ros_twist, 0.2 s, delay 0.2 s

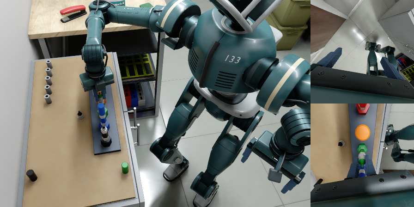R 380 -289 138, 0 0 -100, -94 34 0, 18. L 298 320 277, 0 0 -100, 0 -100 0, 110. Base. Camera 751 322 939, -48 -43 -77, -70 71 4

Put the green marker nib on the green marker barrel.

right_twist: {linear: {x: 0.000, y: 0.000, z: 0.000}, angular: {x: 0.00, y: 0.00, z: 2.13}}
right_gripper: {position: 0.033}
left_twist: {linear: {x: 0.000, y: 0.000, z: 0.000}, angular: {x: 0.00, y: 0.00, z: 0.00}}
left_gripper: {position: 0.110}
cmd_vel: {linear: {x: 0.000, y: 0.000}, angular: {z: 0.00}}
